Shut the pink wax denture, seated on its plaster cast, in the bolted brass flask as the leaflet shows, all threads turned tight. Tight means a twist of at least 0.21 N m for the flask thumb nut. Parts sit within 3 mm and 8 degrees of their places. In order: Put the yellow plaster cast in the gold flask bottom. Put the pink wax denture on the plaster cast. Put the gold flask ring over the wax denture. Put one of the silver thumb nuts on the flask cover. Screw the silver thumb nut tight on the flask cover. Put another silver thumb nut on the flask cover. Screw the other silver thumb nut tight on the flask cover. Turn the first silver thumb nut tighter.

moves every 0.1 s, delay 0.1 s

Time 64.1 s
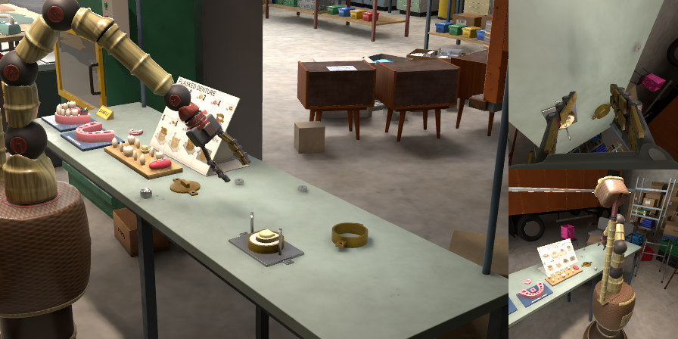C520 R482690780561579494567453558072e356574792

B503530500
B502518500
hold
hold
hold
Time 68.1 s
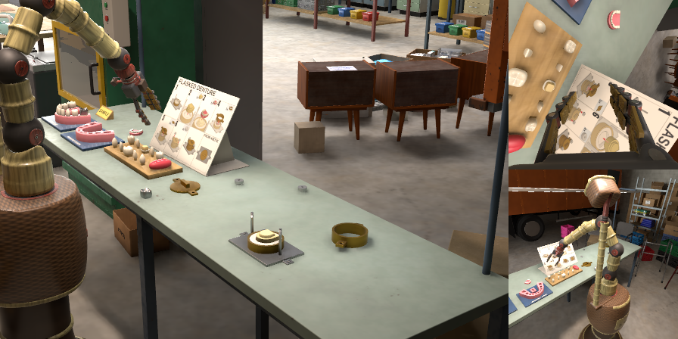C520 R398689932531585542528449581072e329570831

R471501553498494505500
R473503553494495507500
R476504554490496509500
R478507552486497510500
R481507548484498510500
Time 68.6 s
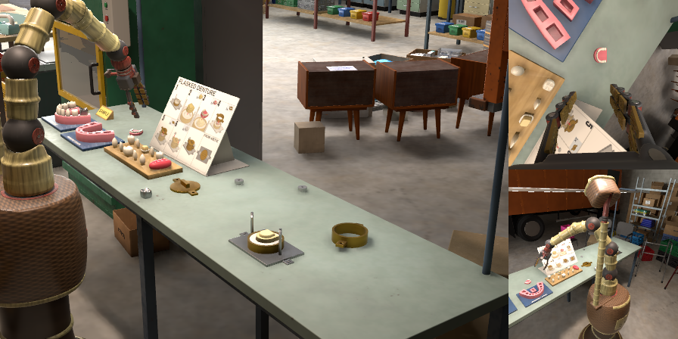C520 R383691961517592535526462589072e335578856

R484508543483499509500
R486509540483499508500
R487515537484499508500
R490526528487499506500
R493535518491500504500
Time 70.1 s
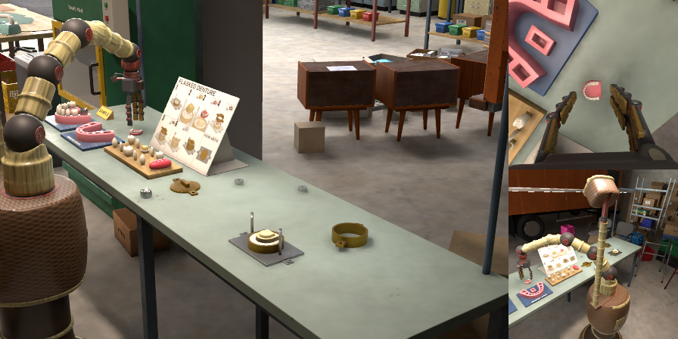C520 R374711986500600500528500596072e342607891

R500498498
hold
hold
R501504497
R502509495
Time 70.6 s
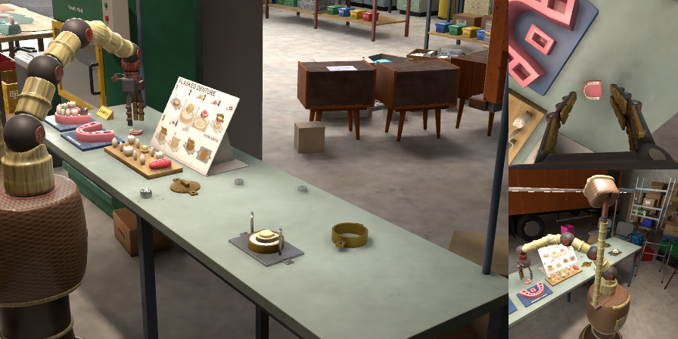C520 R374711986500600500528500596072e342607891

R502515495
R501516497
R499516498
R499512499500500500474
R499506499
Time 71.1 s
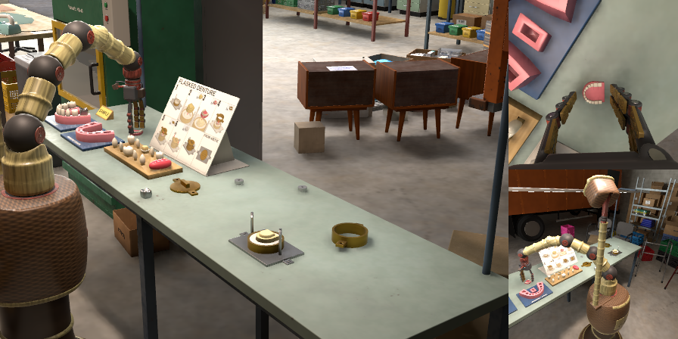C520 R375720985500600500528500596072e343610893

R500503498
R500501498
hold
R499499499
hold
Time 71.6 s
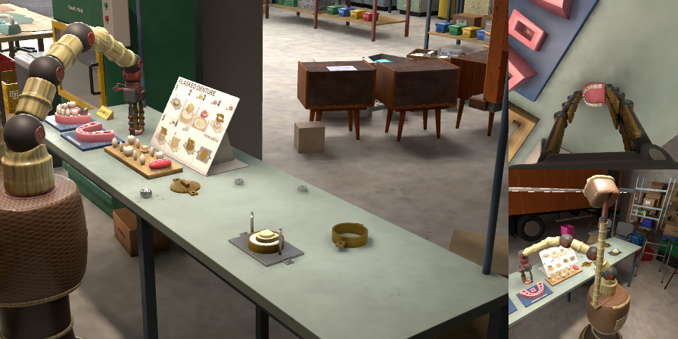C520 R375721985500600500528500596049e343610893

hold
hold
R499488498
R500476498
R500462499
R500456499
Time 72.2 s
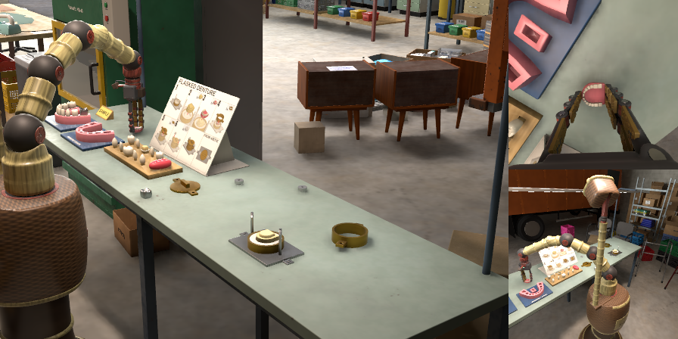C520 R375714985500600500528500596049e343607891

R499453499
R497454498
R489457492500498500500
R480463485500497500500
R470471478500496500500
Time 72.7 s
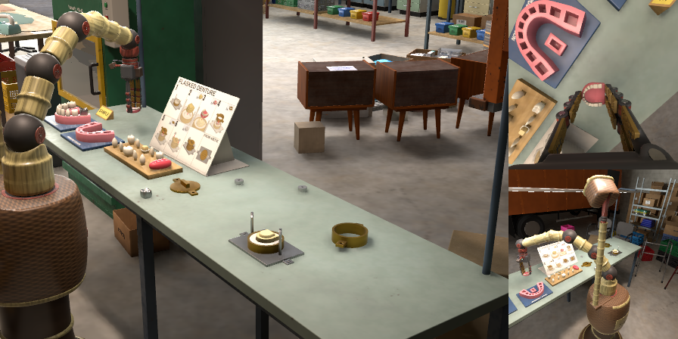C520 R371693982500600501526499597049e339597885

R466479476499496500500
R469486479499497500500
R477490484499498500500
R488494491
R496498496500499501500
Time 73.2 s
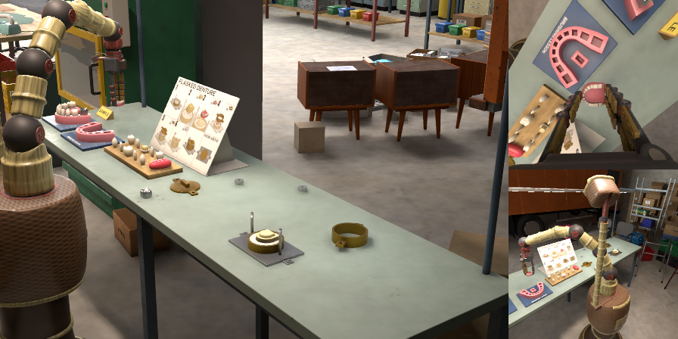C520 R358687974501600500521500598049e332588876

hold
hold
R499497498500500500500
hold
hold
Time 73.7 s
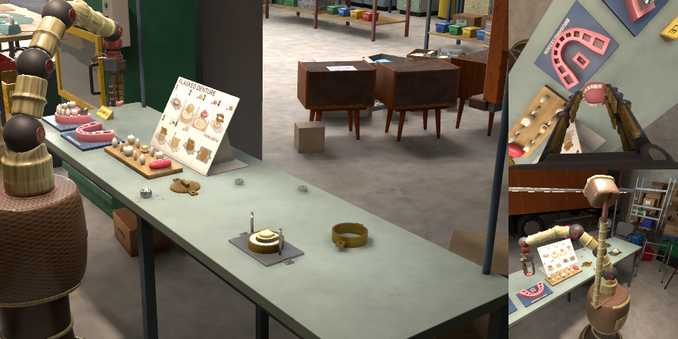C520 R359687974500600500521500598049e332588876

B500498500
B501493500
B502485500
B503477500
B504469500
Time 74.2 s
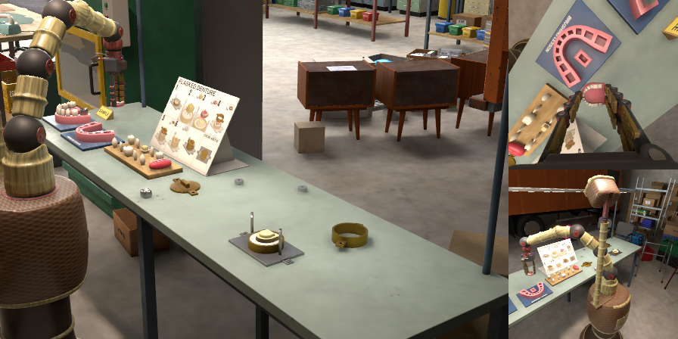C520 R361687970500600500520500598049e335588871

B505461500
B506453500
B506447500
B507441500
B508436501
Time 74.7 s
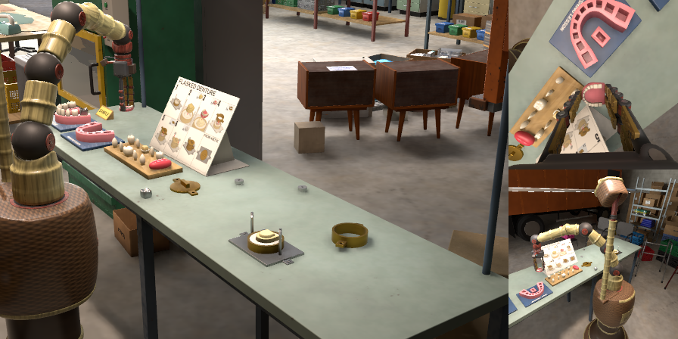C520 R375687950500600500521500598049e349588852

B509431501
B509428500
B509425500
B509424500
B509422500
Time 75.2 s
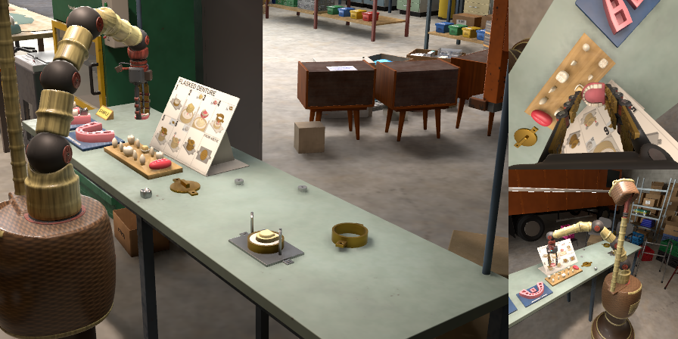C520 R395687920500600500520500598049e369588822

B509422500
B510423500
B510426500
B509429500
R499499499 B508432501
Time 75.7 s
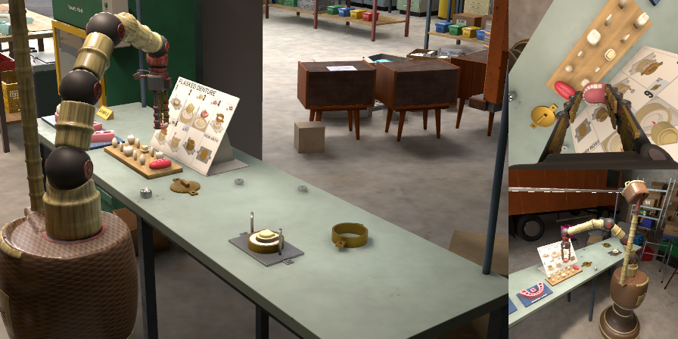C520 R417687889500600500520500598049e391588791

B507436501
B507441500
B506448500
B506454500
B505461500
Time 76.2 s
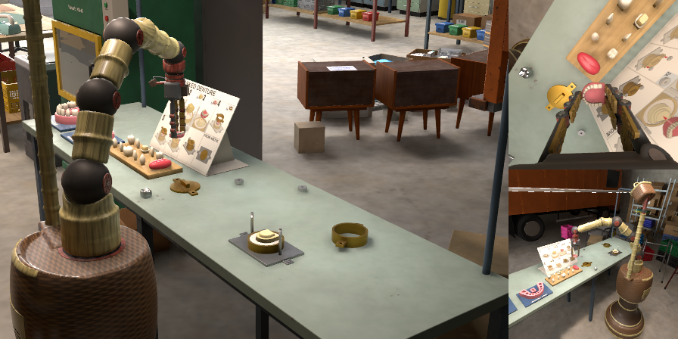C520 R433687865500600500520500598049e406589768

B504469500
B502478500
B501486500
hold
hold
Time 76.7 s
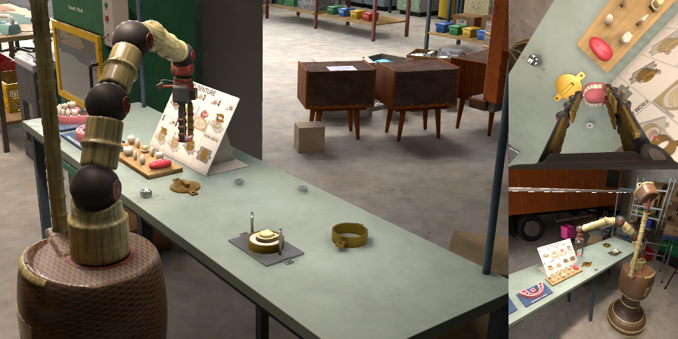C520 R438687856500600500520500598049e412589759

hold
hold
hold
R508498480500501500500
R516500462500502500500
